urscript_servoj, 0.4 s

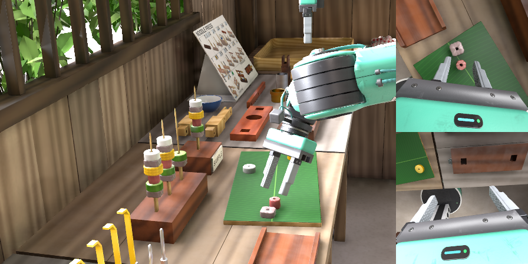R joints 102 73 -85 117 -79 103 -134, 471 -381 310, 0 0 -100, 0 -100 0, 110. L joints 86 25 -109 110 58 -94 -42, 544 129 64, 33 37 -87, 74 -67 -1, 46. Torso joints 600. Camera 476 1330 608, 18 -93 -32, -98 -17 -6
servoj([1.7823, 1.2679, -1.4769, 2.0494, -1.3768, 1.8024, -2.3341]) # right
rq_move(0) # right
servoj([1.4947, 0.4360, -1.9044, 1.9250, 1.0188, -1.6425, -0.7304]) # left
rq_move(148) # left
set_torso([0.600])

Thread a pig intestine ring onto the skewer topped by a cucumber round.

servoj([1.4524, 0.4248, -1.9293, 1.8922, 0.9694, -1.6145, -0.7145]) # left
rq_move(162) # left
